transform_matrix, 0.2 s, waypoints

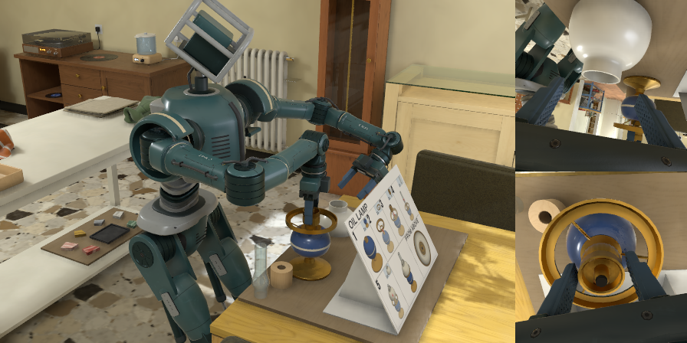R 383 -9 186, 0 0 -100, -20 98 0, 57. L 383 308 135, -39 -67 -62, 87 -50 -1, 85. Base. Camera 939 -1313 894, -45 81 -38, 87 49 0
right matrix: -0.980 -0.197 -0.001 0.383 -0.197 0.980 0.002 -0.009 0.001 0.003 -1.000 0.186; gripper: 0.057
left matrix: 0.307 0.866 -0.394 0.383 0.545 -0.499 -0.674 0.308 -0.781 -0.008 -0.625 0.135; gripper: 0.085
base: 0.000 0.000 0.000

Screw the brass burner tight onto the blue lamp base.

right matrix: -0.928 -0.373 -0.002 0.383 -0.373 0.928 0.002 -0.009 0.001 0.003 -1.000 0.186; gripper: 0.044
